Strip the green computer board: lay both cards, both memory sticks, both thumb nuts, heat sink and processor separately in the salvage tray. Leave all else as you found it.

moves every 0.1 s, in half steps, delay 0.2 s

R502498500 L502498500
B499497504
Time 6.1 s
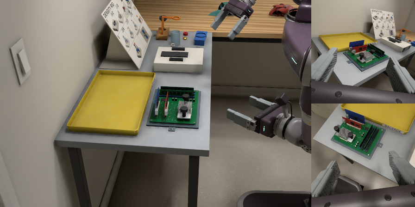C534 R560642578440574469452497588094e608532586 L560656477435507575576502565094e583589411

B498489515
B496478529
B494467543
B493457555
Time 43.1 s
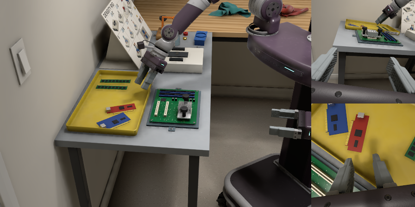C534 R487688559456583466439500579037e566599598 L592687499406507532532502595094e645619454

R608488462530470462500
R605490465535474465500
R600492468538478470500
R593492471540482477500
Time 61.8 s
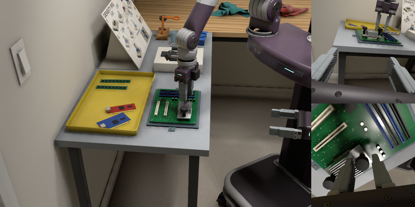C534 R525691544500600500579500562034e564584576 L592687499406507532532502595094e646619454

R501498502498622500500
R500498502500622500500
R500498502500622500500
R501498502500620500500
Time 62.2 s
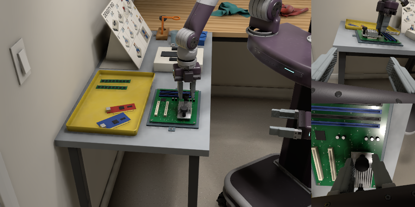C534 R525691544500600500598500478034e564584576 L592687499406507532532502595094e646619454

R501498502500622500500
R501498502498620500500
R501500502498622500500
R501500502500620500500
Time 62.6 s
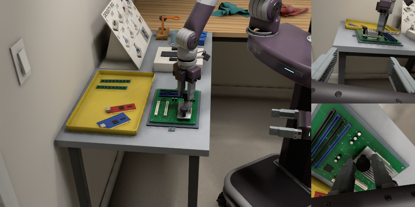C534 R525691544500600500554500416034e564583576 L592687499406507532532502595094e646619454

R500500502500620500500
R500498502498622500500
R501498502498622500500
R501498502500620500500
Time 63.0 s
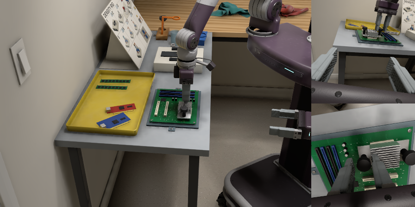C534 R525691544500600500458500409034e563584575 L592687499406507532532502595094e646619454

R501500502500620500500
R501500502500622500500
R501498502498622500500
R500498502498622501500
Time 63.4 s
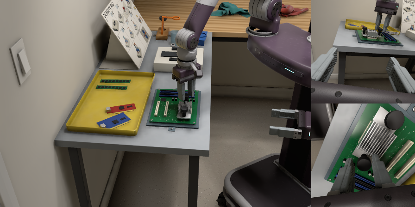C534 R525691544500600500407500465034e563584575 L592687499406507532532502595094e646619454

R500498502500622502500
R501500502500614500466
R501500502500572500500
R503498503500528500500
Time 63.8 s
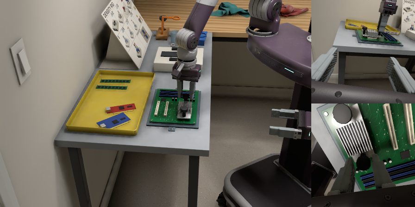C534 R525691544500600500416500554024e563583575 L592687499406507532532502595094e646619454

hold
R503498503500492500500
R503498503500450500500
R503498503500404500500
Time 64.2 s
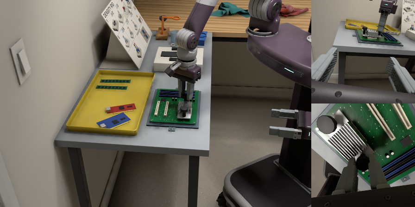C534 R525691544500600500418500557024e563583575 L592687499406507532532502595094e646619454

R503498503500380500500
R503498503500376500500
R503498503502376500500
R503498503502376500500
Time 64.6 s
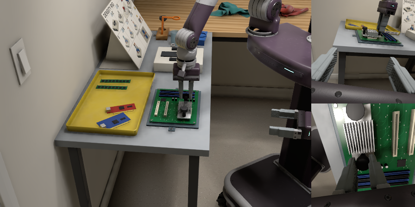C534 R525691544500600499401500485024e563583576 L592687499406507532532502595094e646619454

R503498503500376500500
R505496503500376500500
R505496503500376500500
R505496503500374500500
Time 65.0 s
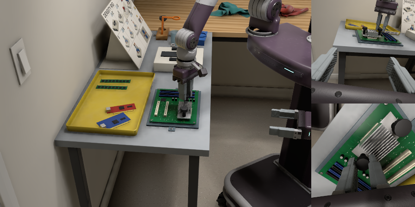C534 R525691544499600500459500409024e563583575 L592687499406507532532501595094e646619454

R505496503500374500500
R505496503502376499500
R505496503502378499500
R505496505502376500500
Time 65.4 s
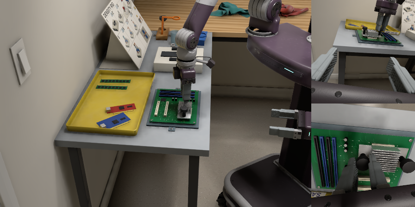C534 R525691544499600499536500407024e563583575 L592687499406507532532502595094e646619454

R505496505502374500500
R505494505502374500500
R505494505502376500500
R505494505502376500500
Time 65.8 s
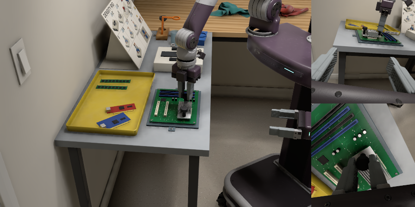C534 R525691543500600499598500479024e563583575 L592687499406507532532501595094e646619454

R504494507502376500500
R503494507501374502500
R503494507501376502500
R503494507501374502500
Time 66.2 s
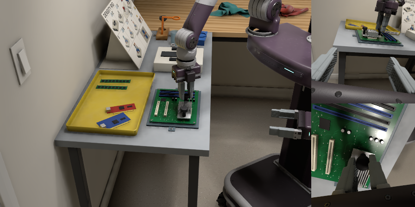C534 R525691543501600499585500553024e563583575 L592687499406507532532501595094e646619454

R503494505501376502500
R503494505500376502500
R503492505500376500500
R501492504500384500500
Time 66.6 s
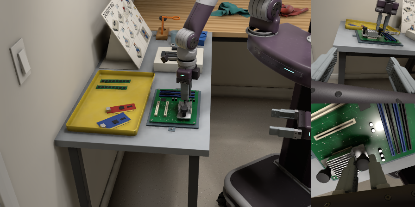C534 R525691544500600500511500599024e563583575 L592687499406507532532502595094e646619454

R501492504500426500500
R501492504500470500500
hold
hold
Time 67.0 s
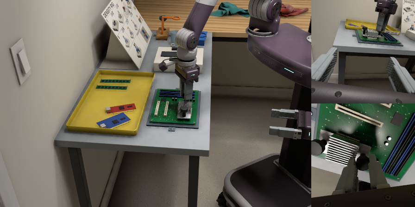C534 R525691544500600500458500591024e563583575 L592687499406507532532501595094e646619454

R501494502500546500510
R501496502500594500500
R501498502500616500500
R501500502500618500500
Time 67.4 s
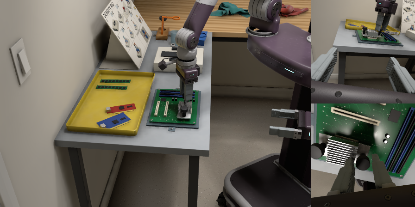C534 R525690544500600500500500600034e563582575 L592687499406507532532502595094e646619454

R500500502500618500500
R500498502500616500500
R501498502500618500500
R501498502498618500500
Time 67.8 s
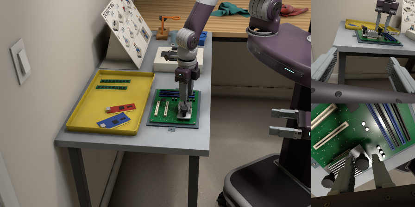C534 R525691544500600500568500573034e563583575 L592687499406507532532502595094e646619454

R501500502498616500500
R501500502500616500500
R500500502500618500500
R500498502498618500500
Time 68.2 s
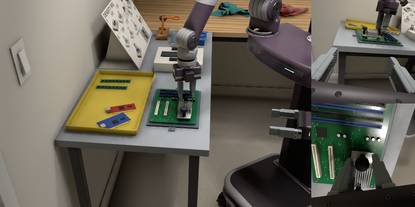C534 R525691544500600500600500496034e563583575 L592687499406507532532502595094e646619454

R501498502498618500500
R501498502500618500500
R501500502500618500500
R500500502498610500466
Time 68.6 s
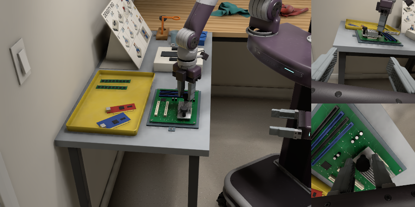C534 R525691544499600500562500421034e563583575 L592687499406507532532502595094e646619454

R501500502498570500500
R501498502
hold
R501498504500492500500
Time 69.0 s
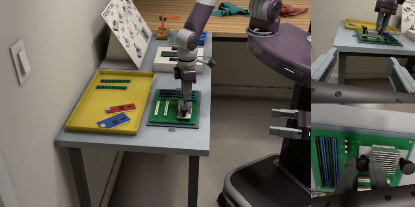C534 R525691544500600500514500401024e563583575 L592687499406507532532502595094e646619454

R501498504500452500500
R501498504500408500500
R501496502500386500500
R501496502500382500500
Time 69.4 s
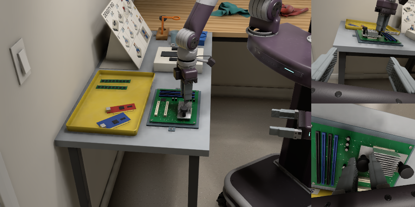C534 R525691544500600500545500411024e563583575 L592687499406507532532502595094e646619454

R501496502500382500500
R501496502500380500500
R501496502502382500500
R504494501502382500500
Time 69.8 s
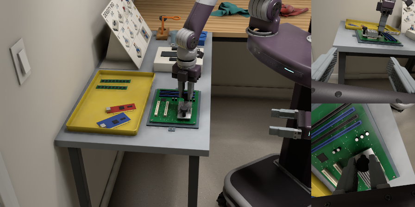C534 R525691544500600500597500477024e563582575 L592687499406507532532502595094e646619454

R504494501500382500500
R504494501500382500500
R506494501500384500500
R506494501500382500500
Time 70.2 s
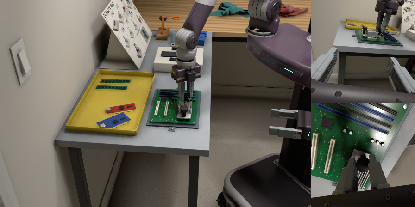C534 R525691544500600500581500559024e563582575 L592687499406507532532502595094e646619454

R506492501500382500500
R505492503500382500500
R507492504500382500500
R507492504500388500500
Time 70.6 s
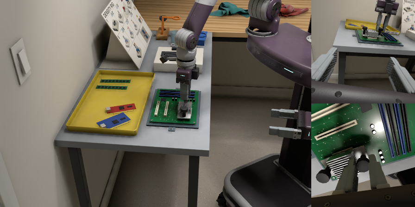C534 R525691544500600500509500600024e563582575 L592687499406507532532501595094e646619454

R505494503500430500500
R503498503500474498500
hold
hold
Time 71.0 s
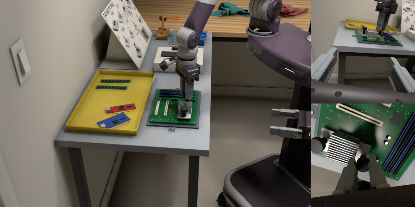C534 R526690544500600500457500590024e563582575 L592687499406507532532502595094e646619454

hold
hold
R501490504
R496482507501502502500
R484478525511510507500
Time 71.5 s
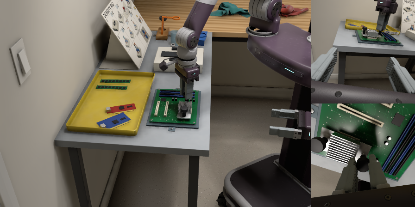C534 R525690544500600500457500590024e563582575 L592687499406507532532502595094e646619454

R469478546522520513500
R454484565529530525500
R445490577534536537500
R439496586533538545500
